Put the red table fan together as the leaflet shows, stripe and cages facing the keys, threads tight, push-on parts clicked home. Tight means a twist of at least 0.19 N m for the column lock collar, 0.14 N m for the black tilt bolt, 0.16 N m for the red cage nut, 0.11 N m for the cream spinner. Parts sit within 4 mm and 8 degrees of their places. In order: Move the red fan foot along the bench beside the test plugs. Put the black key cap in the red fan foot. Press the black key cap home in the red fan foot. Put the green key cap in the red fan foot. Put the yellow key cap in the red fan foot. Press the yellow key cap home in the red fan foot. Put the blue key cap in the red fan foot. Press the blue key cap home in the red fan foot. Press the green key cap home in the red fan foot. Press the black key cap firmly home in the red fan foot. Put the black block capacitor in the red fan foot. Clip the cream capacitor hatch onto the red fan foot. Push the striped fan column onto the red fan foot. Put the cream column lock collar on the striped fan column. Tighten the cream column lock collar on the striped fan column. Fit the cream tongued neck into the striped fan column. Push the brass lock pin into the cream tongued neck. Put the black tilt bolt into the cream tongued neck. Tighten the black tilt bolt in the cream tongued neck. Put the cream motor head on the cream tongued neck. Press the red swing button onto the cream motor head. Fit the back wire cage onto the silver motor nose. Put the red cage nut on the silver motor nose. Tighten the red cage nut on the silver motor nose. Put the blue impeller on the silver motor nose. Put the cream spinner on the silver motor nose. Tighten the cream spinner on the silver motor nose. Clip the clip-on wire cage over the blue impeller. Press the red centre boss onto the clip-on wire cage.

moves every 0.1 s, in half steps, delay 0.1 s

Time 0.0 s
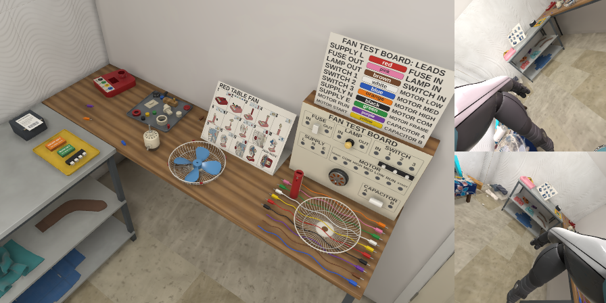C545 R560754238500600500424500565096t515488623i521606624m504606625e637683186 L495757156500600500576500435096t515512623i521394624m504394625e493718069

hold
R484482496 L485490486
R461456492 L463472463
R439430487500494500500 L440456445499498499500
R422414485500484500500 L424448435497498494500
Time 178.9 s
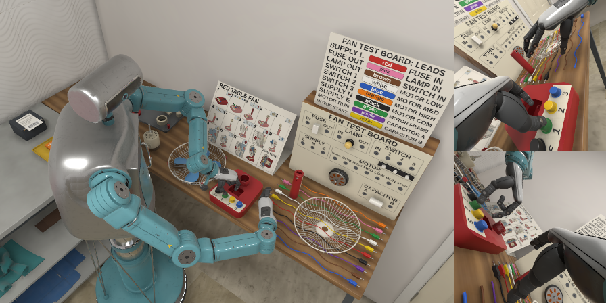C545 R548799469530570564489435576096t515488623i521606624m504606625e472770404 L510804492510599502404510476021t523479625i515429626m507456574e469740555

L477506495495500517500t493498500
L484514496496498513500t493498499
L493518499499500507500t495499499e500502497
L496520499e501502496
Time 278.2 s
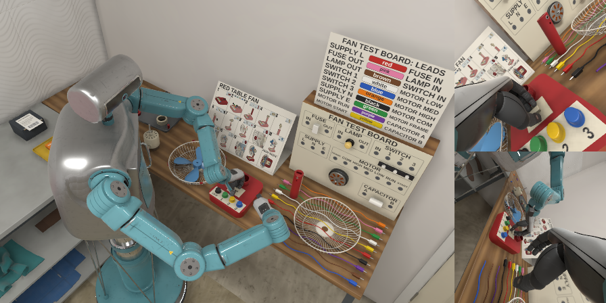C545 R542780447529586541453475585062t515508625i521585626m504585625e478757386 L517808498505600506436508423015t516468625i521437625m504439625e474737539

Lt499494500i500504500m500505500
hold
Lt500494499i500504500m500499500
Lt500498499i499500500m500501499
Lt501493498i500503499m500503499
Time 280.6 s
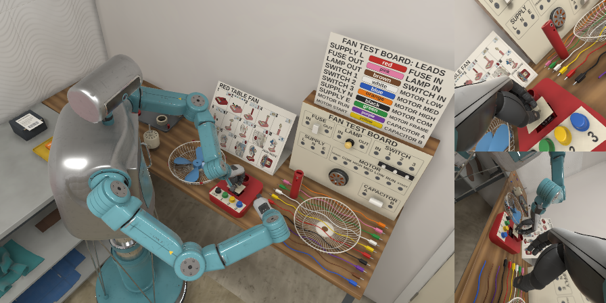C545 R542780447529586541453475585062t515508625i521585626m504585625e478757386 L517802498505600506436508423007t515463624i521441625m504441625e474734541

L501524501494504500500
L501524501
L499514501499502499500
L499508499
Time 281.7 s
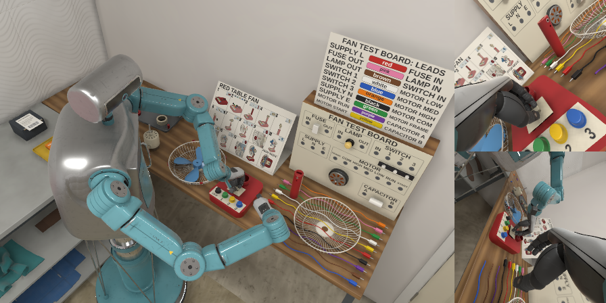C545 R542780447529586541453475585062t515508625i521585626m504585625e478757386 L517807498506600503435506425007t515463624i521441625m504441625e473737542

L499508501501500501500
L499508501
L500506500
hold
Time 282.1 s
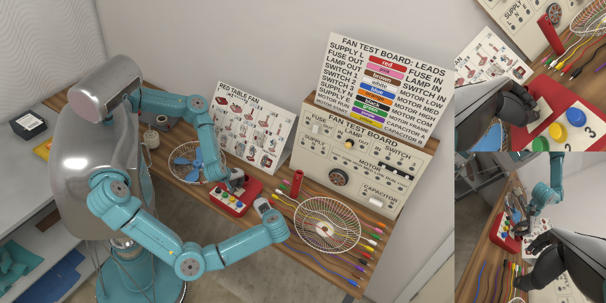C545 R542780447529586541453475585062t515508625i521585626m504585625e478757386 L517808498505600503435506425007t515463624i521441625m504441625e473737541

L500502500
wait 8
L503502500
Li499509497m501506498
L500502500
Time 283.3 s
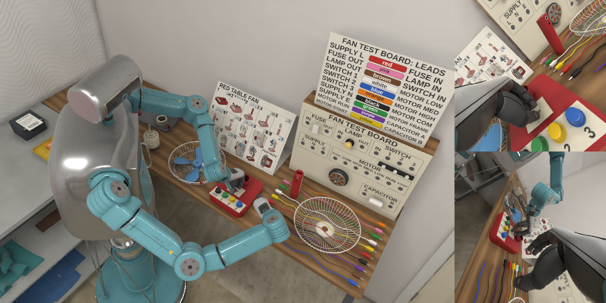C545 R542780447529586541453475585062t515508625i521585626m504585625e478757386 L517808498505600504435506425007t515463624i521441625m504441625e473738541

hold
hold
L500500500
hold
hold
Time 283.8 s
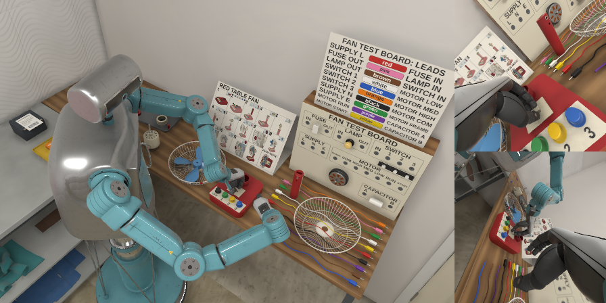C545 R542780447529586541453475585062t515508625i521585626m504585625e478757386 L517808498505600504435506425007t515463624i521441625m504442625e473738541

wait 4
L503500500
hold
hold
L503500500
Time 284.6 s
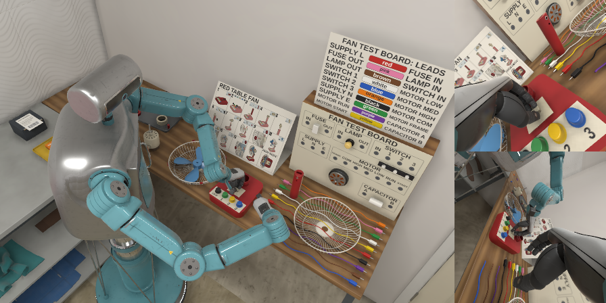C545 R542780447529586541453475585062t515508625i521585626m504585625e478757386 L517808498505600504435506424007t515464624i521441625m504442625e473738541

L503500500499500499500
L500502500497500497500
L500504500497502497500
hold
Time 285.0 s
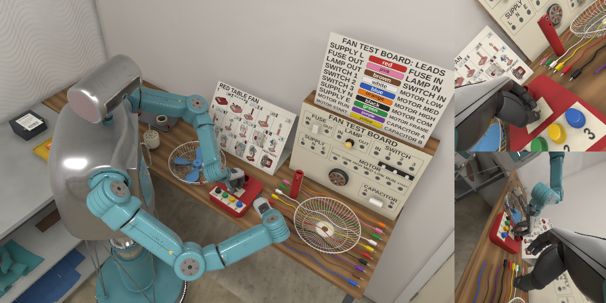C545 R542780447529586541453475585062t515508625i521585626m504585625e478757386 L517808498507600502435506425007t515464624i521441625m504442625e473738542

L501504501499500499500
hold
hold
L500506500
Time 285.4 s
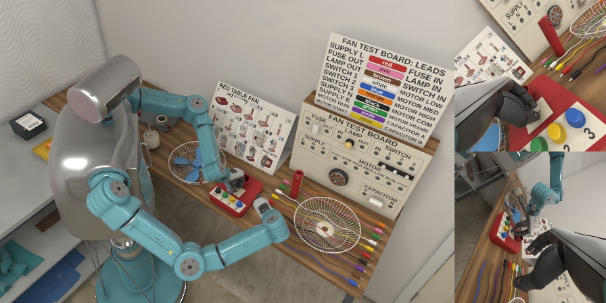C545 R542780447529586541453475585062t515508625i521585626m504585625e478757386 L517808498508600502435507425007t515464624i521442625m504442625e473738542

L500512500e500498497
L501516501
L501518501
L501520501
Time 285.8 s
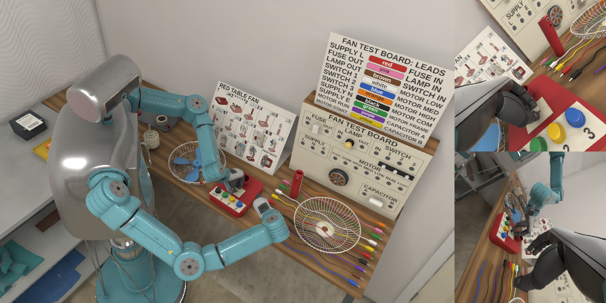C545 R542780447529586541453475585062t515508625i521585626m504585625e478757386 L517809498509600503435507424006t515463624i521441625m504442625e473737541

R504502501
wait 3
L501514501
L501508501
L501502501
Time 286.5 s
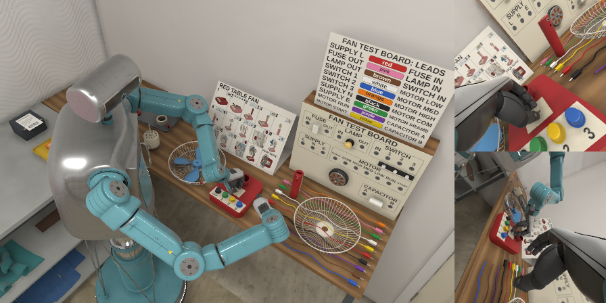C545 R542780447529586541453475585062t515508625i521585626m504585625e478757386 L517809498508600503435507424006t515463624i521441625m504442625e473737542

L501498501t502486495i500507497m500504498
L501496501
hold
hold
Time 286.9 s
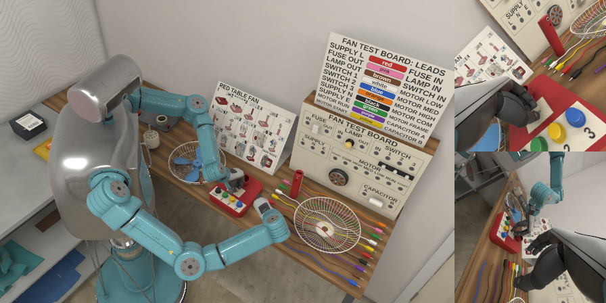C545 R542780447529586541453475585062t515508625i521585626m504585625e478757386 L517808498507600502435506425007t515463624i521441625m504442625e473737542

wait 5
L501500501t500489496i499505498m500503498
Lt500496499i500502499m500501499
Lt500501500i500499500m500499500
Lt500501500i500499500m500498500
Lt500502500i500498500m500497500
hold
hold
Li500501500m500497500
Li500502500
Li500502500m500496500
Li500502500
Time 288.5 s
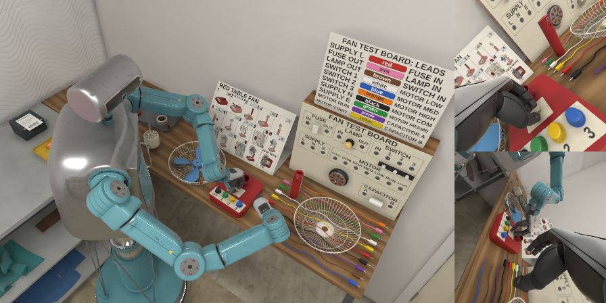C545 R542780447529586541453475585062t515508625i521585626m504585625e478757386 L517808498508600502435507424011t515466624i521440625m504441625e473737542

hold
Lm500495501
L501496501i500502499
L500472500
L498446496499502501500t500502500i500501499m501493501
L497448494500510503500t500509500i500492501m500491500
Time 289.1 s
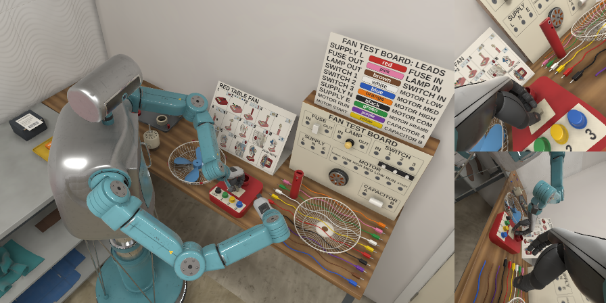C545 R542780447529586541453475585062t515508625i521585626m504585625e478757386 L517802498508600502434506425013t515467624i521441624m504435626e474734543

L496464496500520503500t500514500i500485501m500489499
L499480501500530503500t500517500i500481501m500487499e500472530
L500490503497534503500t500517500i500483500m500487500e499474534
L500496503497536503500i500489500
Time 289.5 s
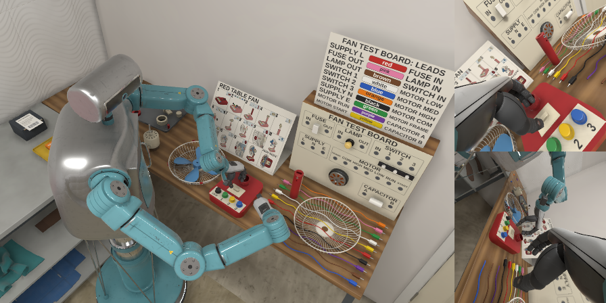C545 R542780447529586541453475585062t515508625i521585626m504585625e478757386 L517797497506600500421505439049t515485624i521421625m504420625e474729549

L500500503496538502500
L500500506496538502500
L502498507493536502500
L502498507493536502500
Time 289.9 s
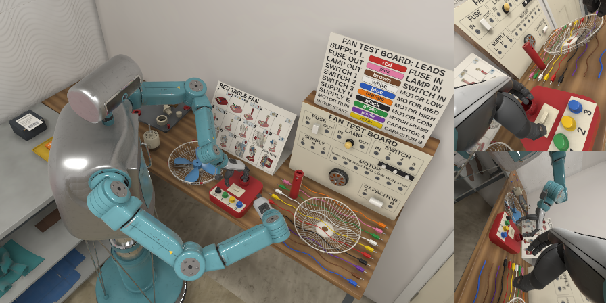C545 R542780447529586541453475585062t515508625i521585626m504585625e478757386 L517797498504600495407502463059t515491624i521416625m504416625e471727558

L502500507493536499500e483486542
L502500507493536499500
L500500508493536499500
L500500508491536498500
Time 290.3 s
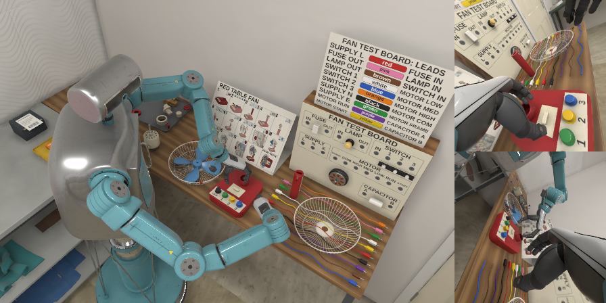C545 R542780447529586541453475585062t515508625i521585626m504585625e478757386 L517797500502599490401501490059t515491624i521416625m504416625e467724567

L502500510491536498500
L502498510490536496500
L502498510490536496500e479486532
L503498511490538496500
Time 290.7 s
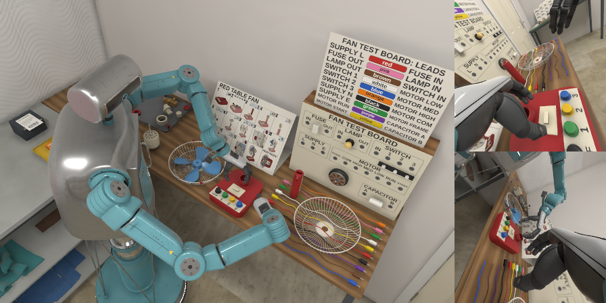C545 R542780447529586541453475585062t515508625i521585626m504585625e478757386 L517797501501598482402504517059t515491624i521416625m504416625e462723575

L503496511490538496500
L500498511488540495500
L502496513488542492500
L503496511488542492500
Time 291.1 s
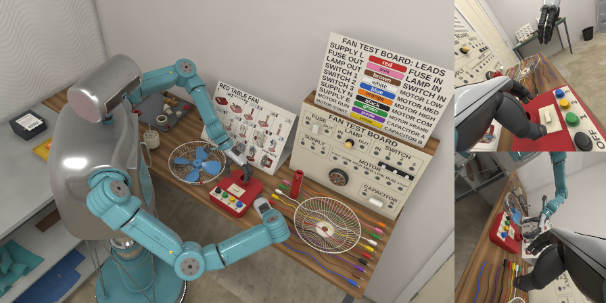C545 R542780447529586541453475585062t515508625i521585626m504585625e478757386 L517796503499597475411511545059t515491624i521416625m504416625e460717579

L505494510488542492500
L508490515488544489500e533422443
L508488518488546486500e521464462
L501492517487550488500e513502480
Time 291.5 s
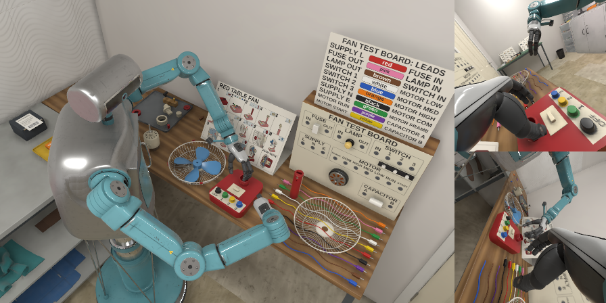C545 R542780447529586541453475585062t515508625i521585626m504585625e478757386 L519794506498594467432523570059t515491624i521416625m504416625e465705571

L501494517488548489500e507520493
L501494514493536490500e504528501
L500496511495524493500e500524506
L500498508497514497500e497518506
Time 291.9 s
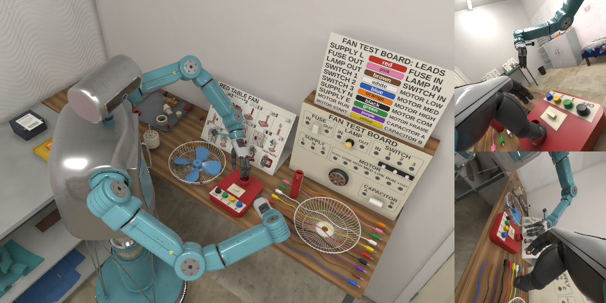C545 R542780447529586541453475585062t515508625i521585626m504585625e478757386 L519793509495593462456532584059t515491624i521416625m504416625e466709570

L500500503499506499500
L500500500499502499500
hold
hold
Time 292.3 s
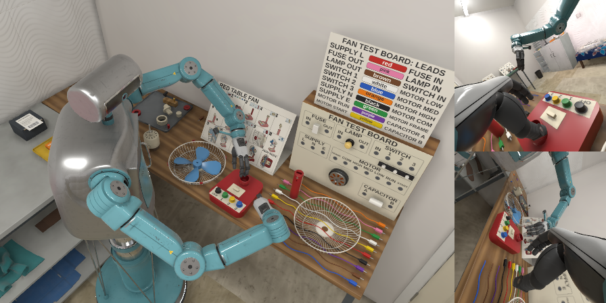C545 R542780447529586541453475585062t515508625i521585626m504585625e478757386 L519793510495592462459533585059t515491624i521416625m504416625e466711571

B500500501
B504496508
B511489522
B519481538
B525474551
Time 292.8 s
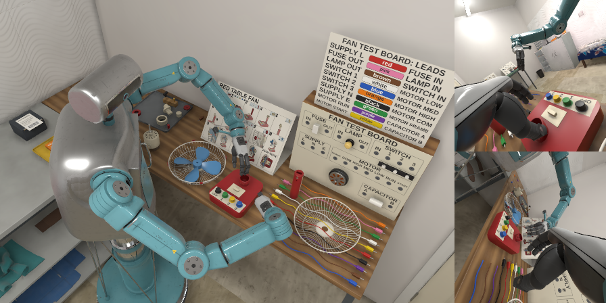C545 R547780451527586542449475583062t515508625i521585626m504585625e489757388 L520792513497592461455533583059t515491624i521416625m504416625e464711571

L503500500 B530470560
B533468566
B534468567
B533469565
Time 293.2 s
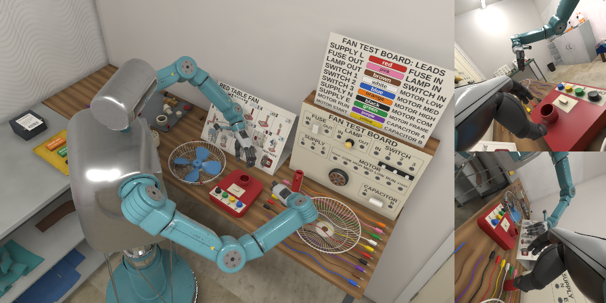C545 R564780469518586547434475571062t515508625i521585626m504585625e520757397 L526792525504592461440533573059t515491624i521416625m504416625e459711572

B530472558
B524477548
B517483536
B510490521
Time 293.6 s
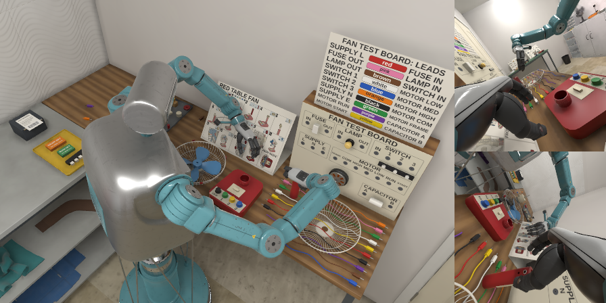C545 R576780488510587549423475559062t515508625i521585626m504585625e542757408 L530793537510592463428533561059t515491624i521416625m504416625e456711571

hold
hold
hold
hold
